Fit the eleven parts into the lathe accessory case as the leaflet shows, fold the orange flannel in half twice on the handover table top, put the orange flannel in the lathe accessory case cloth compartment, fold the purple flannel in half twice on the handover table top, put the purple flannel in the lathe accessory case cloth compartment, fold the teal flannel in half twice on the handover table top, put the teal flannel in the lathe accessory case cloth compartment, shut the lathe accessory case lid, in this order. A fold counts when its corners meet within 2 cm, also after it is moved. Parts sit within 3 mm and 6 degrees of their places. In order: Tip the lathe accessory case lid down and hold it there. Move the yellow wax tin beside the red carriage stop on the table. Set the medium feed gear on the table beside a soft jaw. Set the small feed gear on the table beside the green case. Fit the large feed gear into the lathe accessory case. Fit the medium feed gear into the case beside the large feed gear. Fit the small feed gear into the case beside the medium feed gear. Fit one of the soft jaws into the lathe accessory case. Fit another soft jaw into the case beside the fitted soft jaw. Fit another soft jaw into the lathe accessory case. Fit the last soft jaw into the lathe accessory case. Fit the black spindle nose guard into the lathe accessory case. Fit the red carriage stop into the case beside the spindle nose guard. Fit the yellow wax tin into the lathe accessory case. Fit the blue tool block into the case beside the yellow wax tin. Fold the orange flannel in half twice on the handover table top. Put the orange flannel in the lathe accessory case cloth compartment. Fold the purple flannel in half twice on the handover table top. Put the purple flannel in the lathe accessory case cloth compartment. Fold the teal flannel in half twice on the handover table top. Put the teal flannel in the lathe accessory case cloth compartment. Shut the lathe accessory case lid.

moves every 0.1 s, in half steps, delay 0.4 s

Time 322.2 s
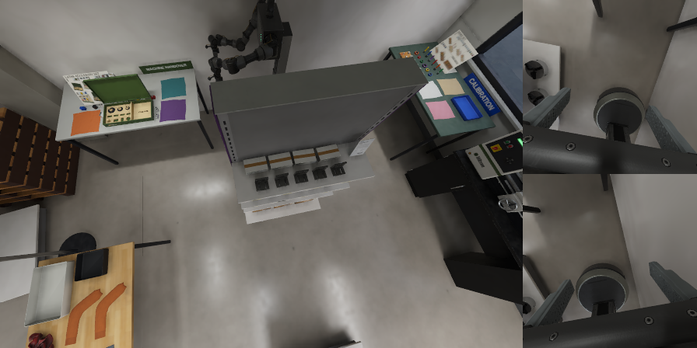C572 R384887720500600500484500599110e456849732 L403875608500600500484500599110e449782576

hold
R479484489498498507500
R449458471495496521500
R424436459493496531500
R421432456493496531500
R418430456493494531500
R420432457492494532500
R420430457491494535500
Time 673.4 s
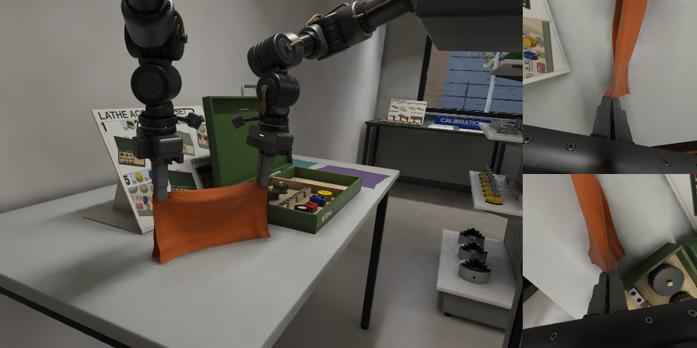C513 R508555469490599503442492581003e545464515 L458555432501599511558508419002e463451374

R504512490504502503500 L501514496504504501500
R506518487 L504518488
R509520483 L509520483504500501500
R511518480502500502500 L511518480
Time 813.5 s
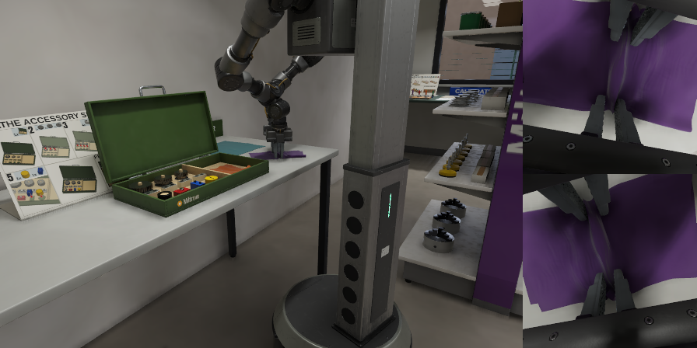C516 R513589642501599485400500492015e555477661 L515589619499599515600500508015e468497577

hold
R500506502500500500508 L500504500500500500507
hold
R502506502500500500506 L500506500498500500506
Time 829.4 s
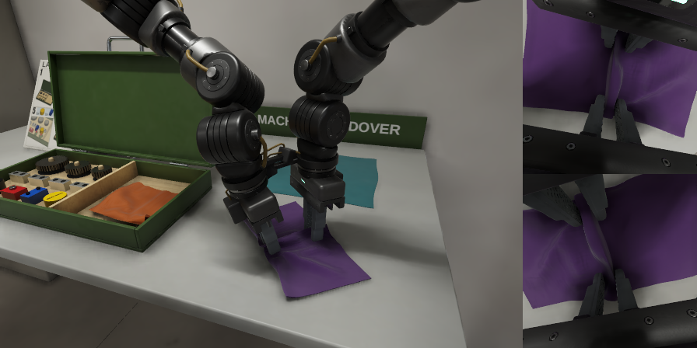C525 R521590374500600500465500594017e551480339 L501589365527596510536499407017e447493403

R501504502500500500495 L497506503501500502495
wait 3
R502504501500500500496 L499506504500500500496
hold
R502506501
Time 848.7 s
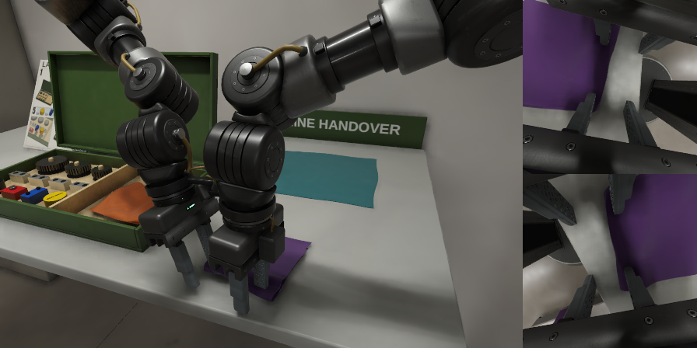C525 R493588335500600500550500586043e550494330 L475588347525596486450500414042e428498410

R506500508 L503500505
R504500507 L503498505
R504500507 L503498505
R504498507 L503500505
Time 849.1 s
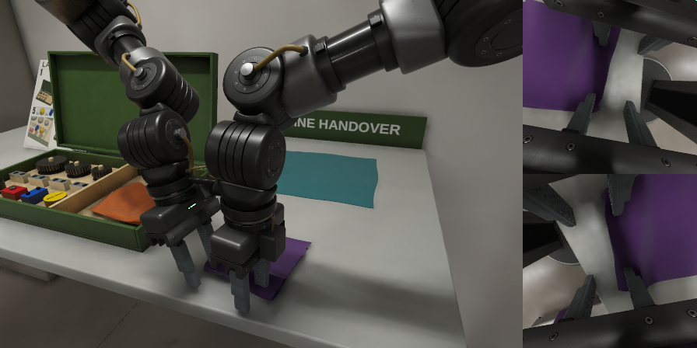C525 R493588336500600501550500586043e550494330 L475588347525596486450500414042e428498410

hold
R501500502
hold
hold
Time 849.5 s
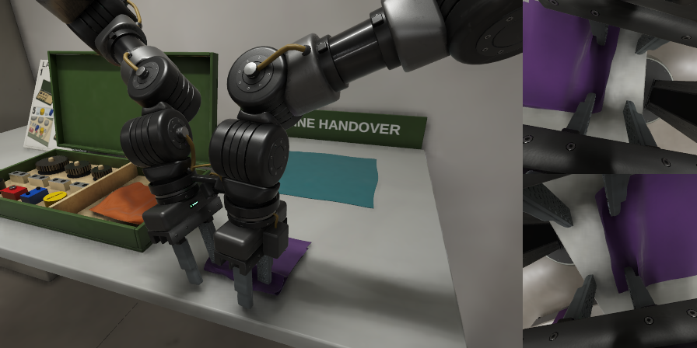C525 R495588338500600501550500586043e550493330 L476588348525596486450500414042e428498411

hold
R498490501502500499500 L500490500502500499500e508492502
R497480503503500497500 L501482502505500497500
R500480508 L505480505
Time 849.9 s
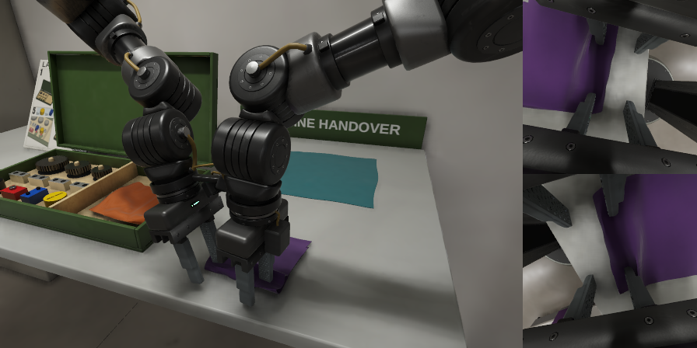C525 R495588339500600500550500586043e551493330 L476588349525596486450500414042e428497411

R503488511 L506488510
R505502512 L507502512
R506512510 L505514512
R505518505 L503520505
R502518501502500501500e499504498 L500518500
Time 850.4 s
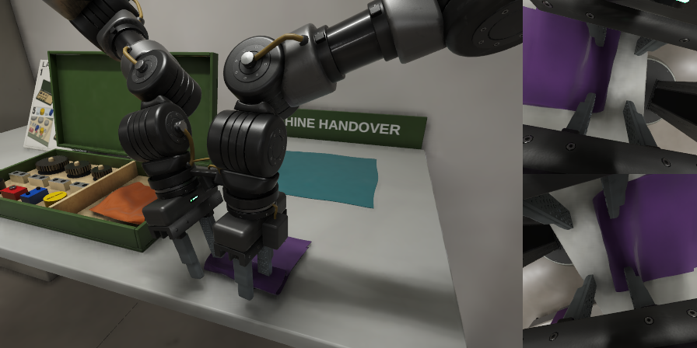C525 R495586340501600502550498586043e550491332 L476585349526596488450503414042e429496411

R498516499 L501514498
R500512500 L500510500
L499508502
hold
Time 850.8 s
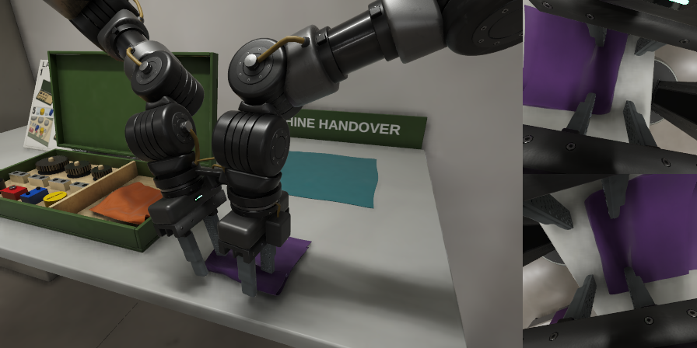C525 R496587342501600502550498586043e550492332 L477587351526596488450503414042e428496412

R500502500
hold
hold
hold
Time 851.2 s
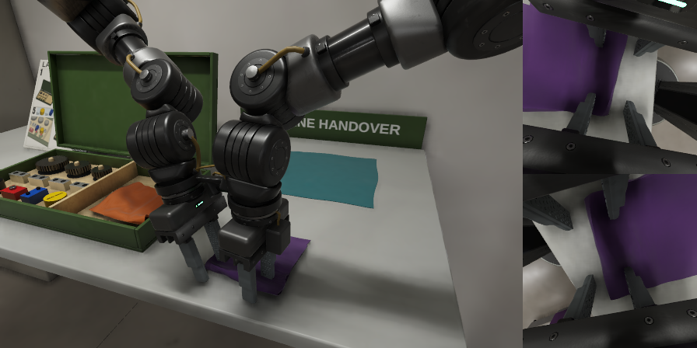C525 R496590342501600503550497586043e550492331 L477589351526596488450503414042e428497411

R501502502498500499493 L501502502500500500494
R503502505498500499488 L503502505500500500488
R504502507 L504502507
R504502507500500500484 L504502507499498502485
R505502505 L504502507
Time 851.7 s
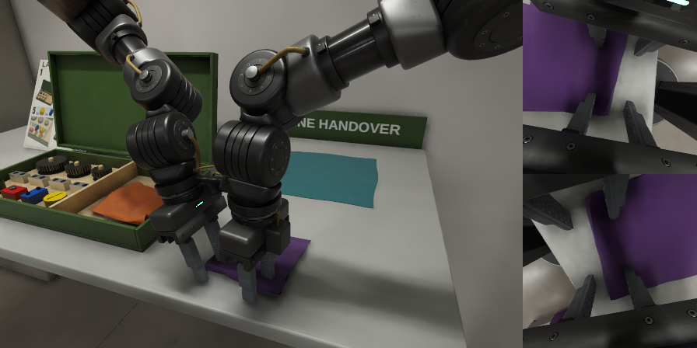C525 R496590342501600503550497586043e550492331 L477589351526596488450503414042e428497411

R505502505499500502490 L504502507500500500494
R505502505 L504502507
R504502507500500500496 L504502507500500500491
R506502508 L506502510500500500491
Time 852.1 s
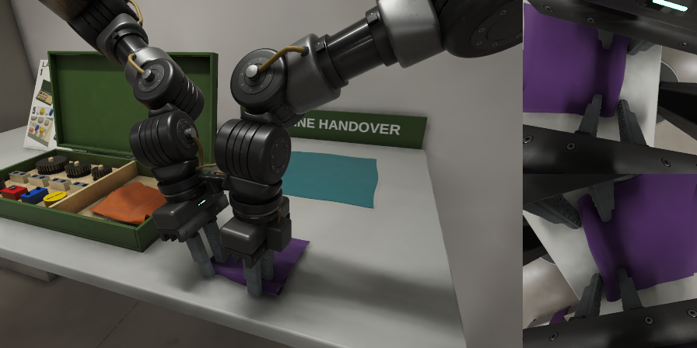C525 R496590343502600502550497586024e550492332 L478589352526596488450503413024e428497411

R506504508500500500494 L506502510500500500497
R506504508 L504502507
R507508506 L504502507
hold
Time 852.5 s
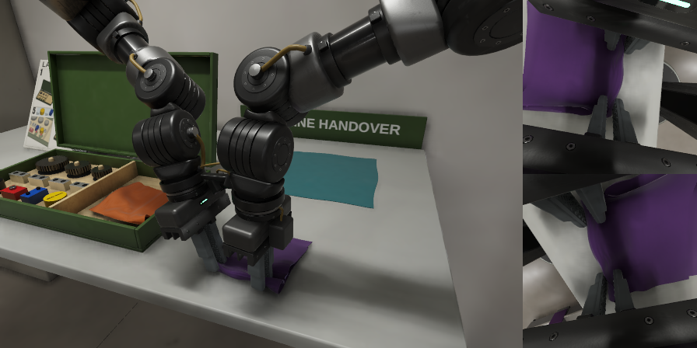C525 R497589344501600502550497586012e550492332 L479589353526596488450503413010e428496411

R507508504
L501502502499500502495
hold
hold
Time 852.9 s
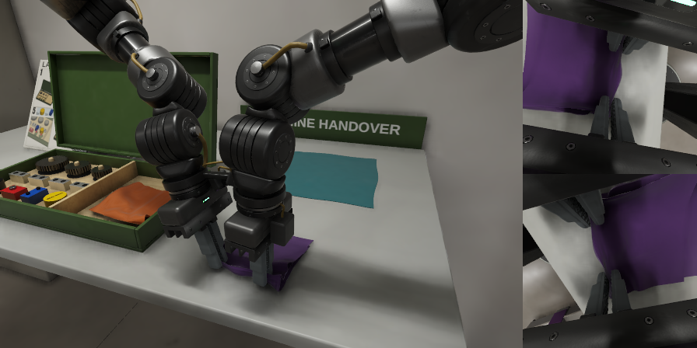C525 R497589345501600502550498587007e551491332 L479589355526596488450503414005e428496412

hold
hold
hold
hold
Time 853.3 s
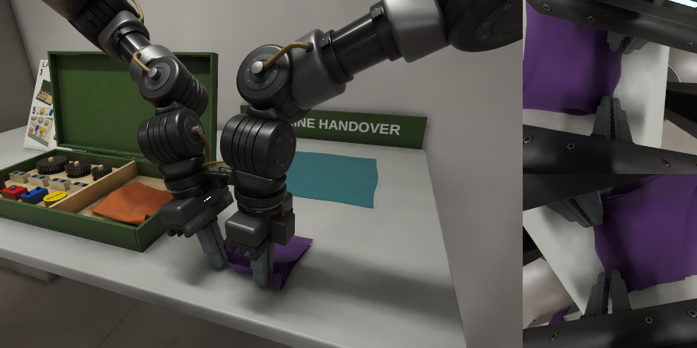C525 R497589345501600502550498587007e551491332 L480589355526596488450503414002e428496412

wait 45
R506496502 L501492502
R507486504501500498500 L503482505501500498500e506486508
R507478506 L504474509
R504470507 L506470510
R505460512502500499500 L509462513502500501500
R510454515 L510456517
R513450520 L512452522
R514450523 L514452525
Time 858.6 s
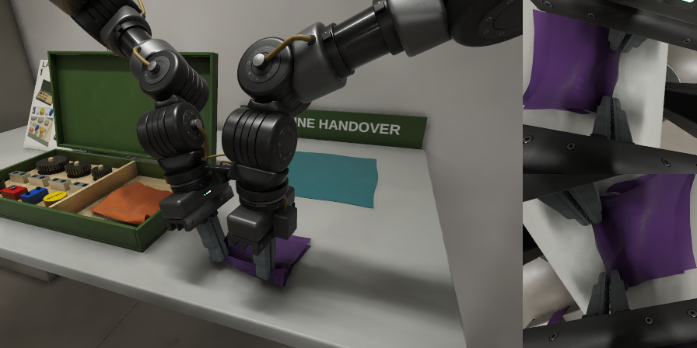C525 R498586346501600503550497587004e551489333 L480586356527596488450503414002e429493414

R514448525 L516450525502500501500
R514450523e511454520 L514450525502498499500e515456519
R516450525502500499500e508442525 L514450525
R516452525e505436526 L515452527
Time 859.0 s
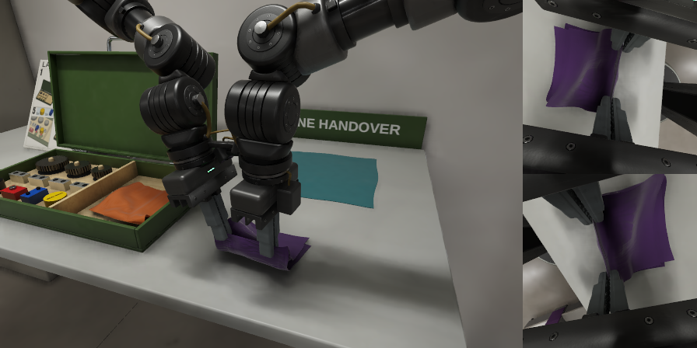C525 R500577349502600504550496587004e554483335 L482577359527596489450504414002e431488417

R518456532e505444520 L518456532
R521462537e509456511 L521462537502500501500
R524466540501500498500 L524464540
R526466541 L526466541502500499500
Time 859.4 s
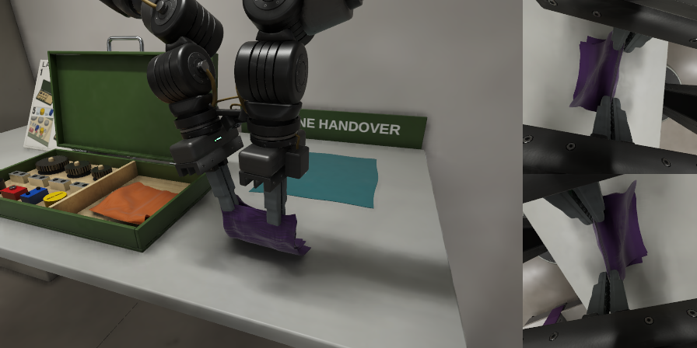C525 R503567354502600504550495587004e556474339 L485567365527596490450505413002e433479421

R524466540 L524466540
R522468539502500501500 L522468539
R513478527 L513478527
R507492510 L506492510
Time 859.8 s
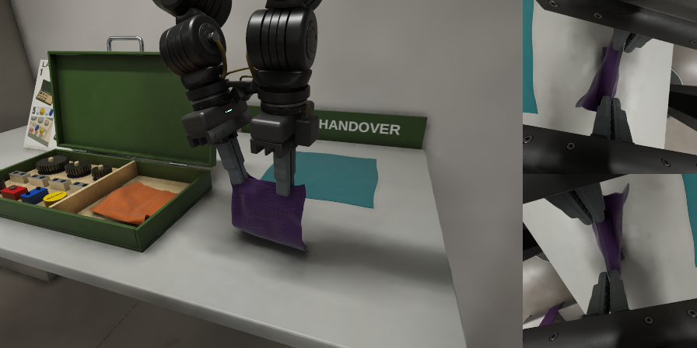C525 R507558362503600505550494587004e558464342 L489559372527596491450506413002e434470424

L500500500502500499500
hold
hold
L500500500
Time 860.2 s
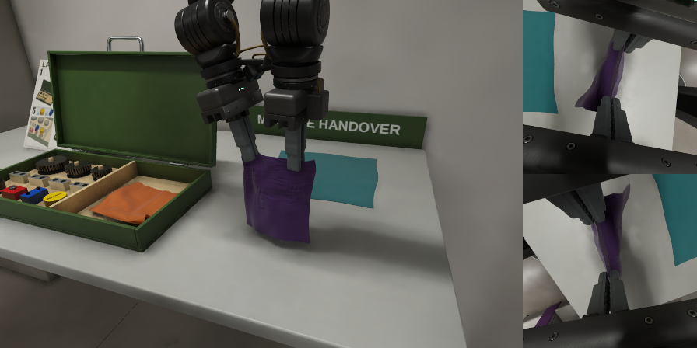C525 R511552369503600506550493586004e560458343 L493552379528596491450506413002e434464427

hold
hold
L501500502
hold
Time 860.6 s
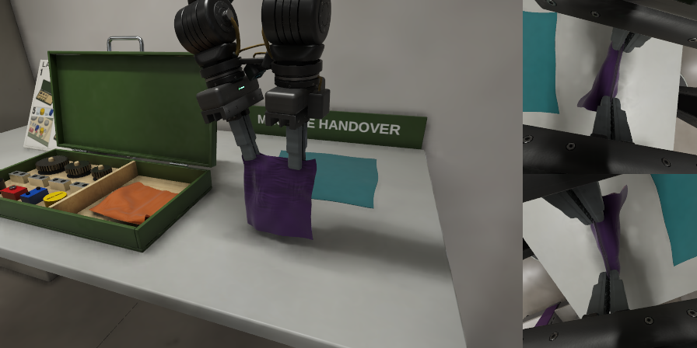C525 R512552369503600506550493586004e560458343 L494552379528596492450508414002e434464427

hold
hold
hold
hold
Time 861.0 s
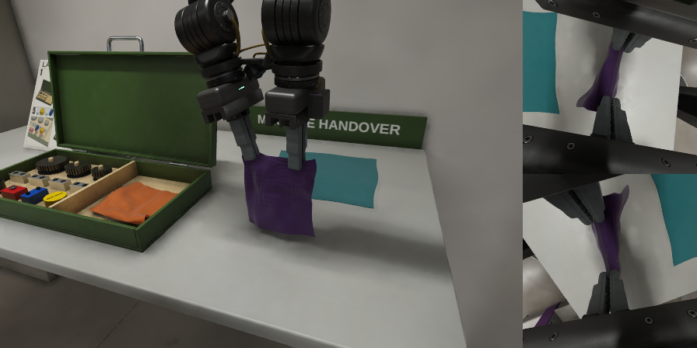C525 R512552369503600506550493586004e560458342 L494552379528596492450507414002e434464427

hold
R494502490 L494502490
R490506483 L490506483
R489510480 L487510480
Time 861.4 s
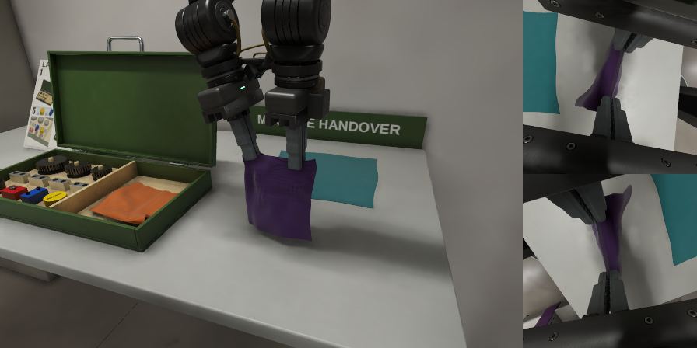C525 R512552369503600506550493586004e560458342 L494552380528596492450507414002e434464427

R490510483 L490510483
R495512488 L493512490
R499514496 L497514497
R501514502 L501514502
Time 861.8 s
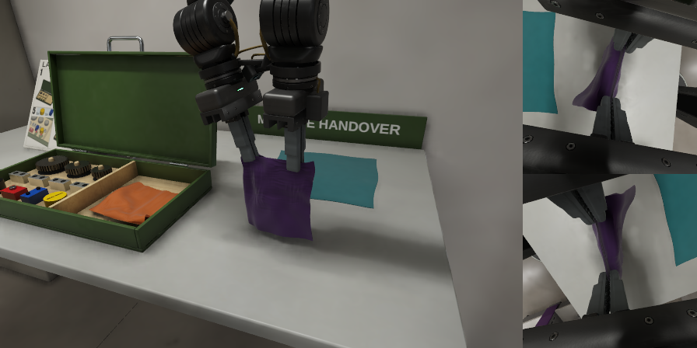C525 R511553367503600506550493586004e560459342 L493553378528596492450507414002e434465426

R502514507 L504514507
R507512510 L506512510
R510510515 L508510515
R512508518 L510508517
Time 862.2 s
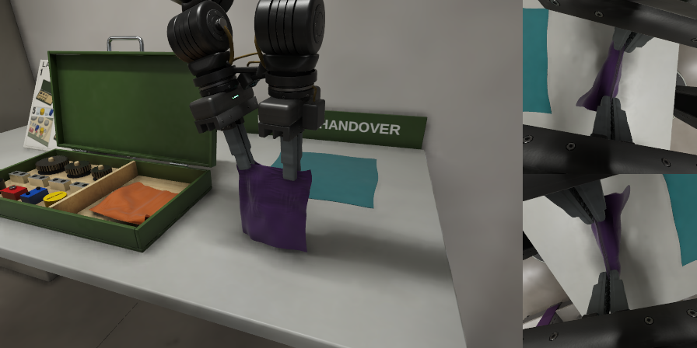C525 R509555365503600506550493586004e559461342 L491555376528596492450507414002e434468425

R511508520 L511508520
R511508520 L511508520
R511508520 L511508520e499496502
R512510518 L511510520500500500500e502496501
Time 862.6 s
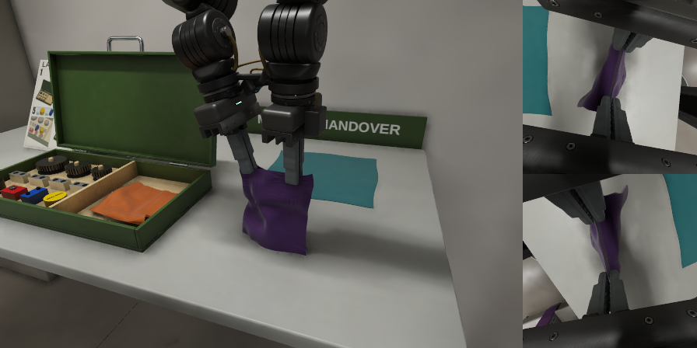C525 R511558367503600506550493587004e559463342 L493558378528596492450507414002e433469425

R510510515 L510510517
R507512510 L507512512
R504514507 L504514507
R501516504 L501516504
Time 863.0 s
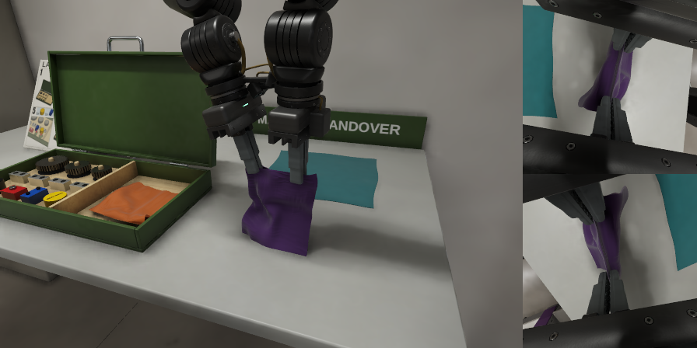C525 R513560371503600506550493586004e559463342 L495560382528596492450507414002e432469425

R501514502e493504504 L499514502
R500510500 L499510502
L500504500
hold
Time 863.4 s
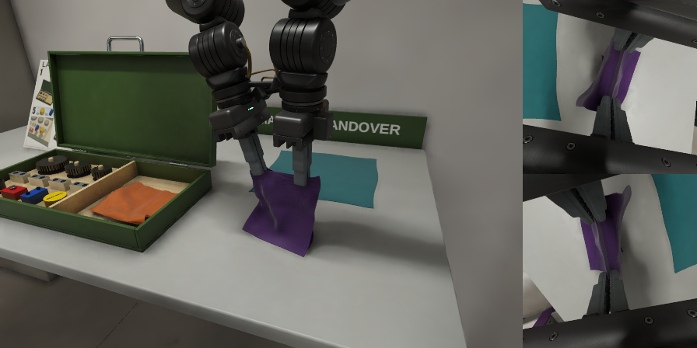C525 R515562374503600506550494586004e558465342 L497562384528596492450507414002e432470425

hold
hold
hold
L499498498
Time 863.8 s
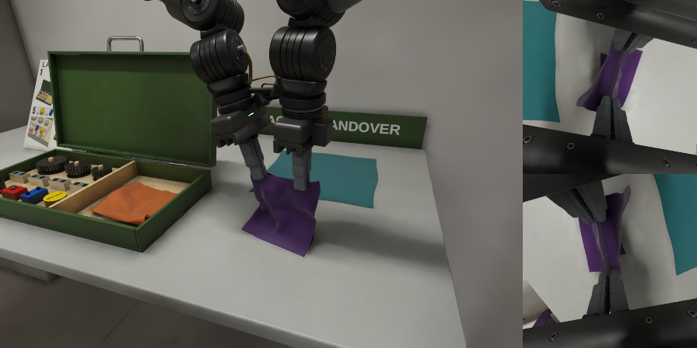C525 R515564374503600506550493586004e557465342 L497565385528596492450507414002e432472425

hold
hold
hold
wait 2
R497506495 L497508495
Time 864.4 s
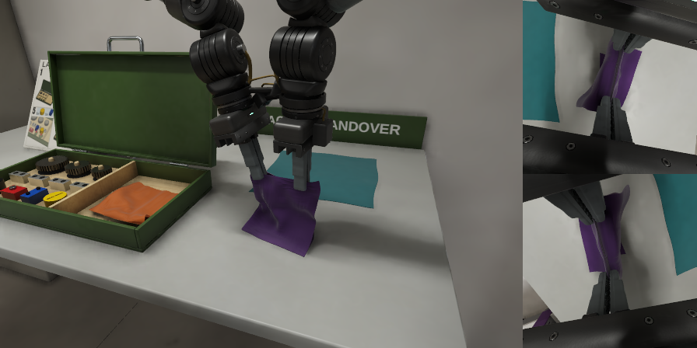C525 R515564374503600506550493586004e557465342 L497564384528596492450507414002e432472425

R494514490498500499500 L494514490498500501500
R493520488 L493520488
R493518490498500501500 L493518490498500501500
R493518488 L493518490
R493518488498500501500 L493518488498500501500
R495520488 L495520488
R494520490498500501500 L494520490
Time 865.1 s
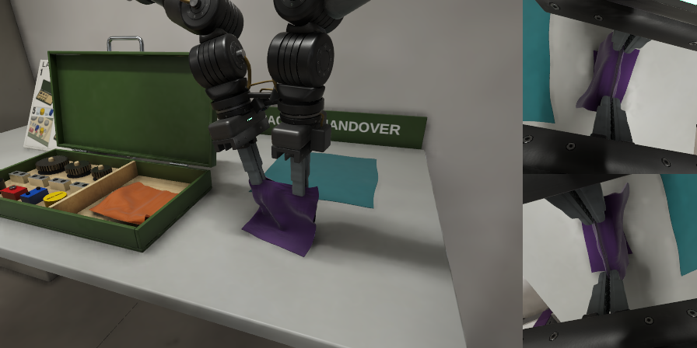C525 R514567373503600505550494587004e557467342 L496567383527596491450506414002e432473424

R496520493 L496520493498500501500
R497520495498500501500 L497520495
R499520498 L498520499
R501522498 L498520499
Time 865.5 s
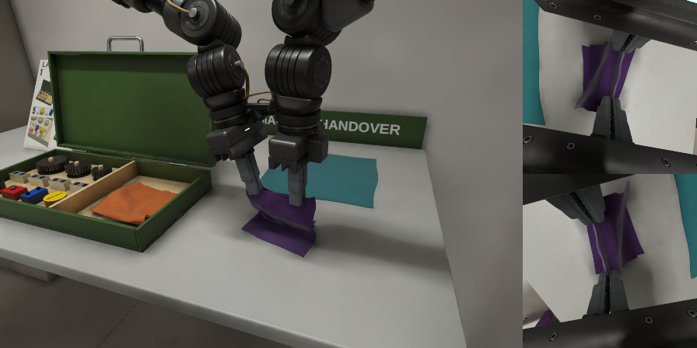C525 R512571370502600504550496587004e556470341 L494571381527596489450504414002e432477423

R501522498498500501500 L498522499498500501500
R501522498 L499522498e504508493
R500522500 L500522500
R500522500 L500520500
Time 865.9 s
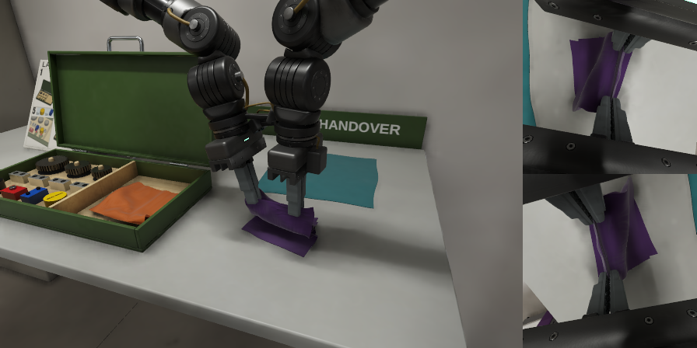C525 R512575369501600502550497587004e555473340 L494575380526596488450503414002e431480421

R499522498498500501500 L501522498498500501500
R499518498 L499520498
R500512500 L498514499
hold
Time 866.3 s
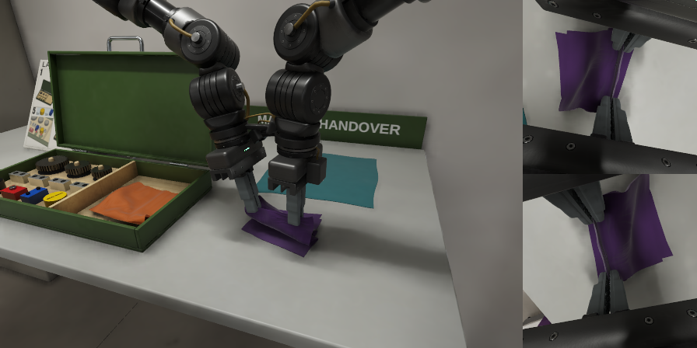C525 R512579369501600501550499587004e553476340 L494579380525596487450502414002e432482420

hold
hold
R504500507 L506500510
R510502517 L512500518
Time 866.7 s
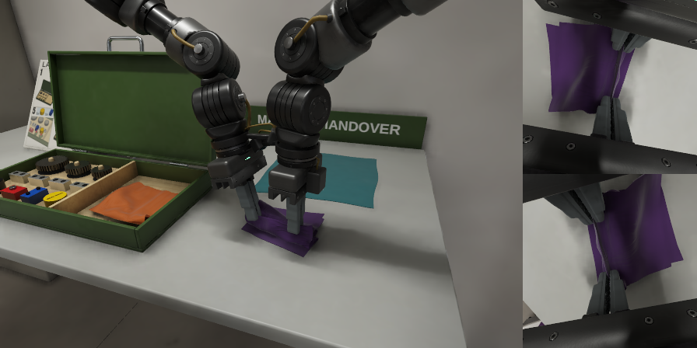C525 R512583369500600500550500587004e552479339 L494583379525596486450500414002e432484418

R512502522 L514500523
R514502523 L512500522
R514502523 L512502522
R513502520 L513502520
R511500520 L511502520
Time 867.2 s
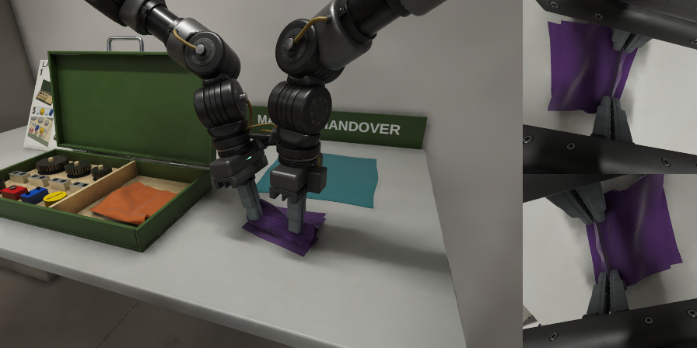C525 R512583371500600500550500587004e552479340 L495583381525596486450500414002e432484419

R510500517500500500507 L510500517500500500510
R508500515 L506500514500500500509
R506500510500500500518 L506500510500500500520
R503498505 L503498505
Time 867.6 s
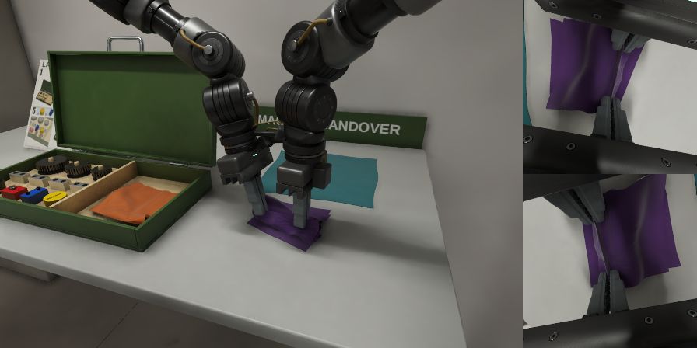C525 R515584375500600500550500587004e550478341 L497584386525596486450500414002e433483418

R501494502500500500503e501490504 L502494501500500500511
R500486500e505484505 L500486500
R500476500500500500503 L500478500500500500503
R501472498 L500472500e501478511
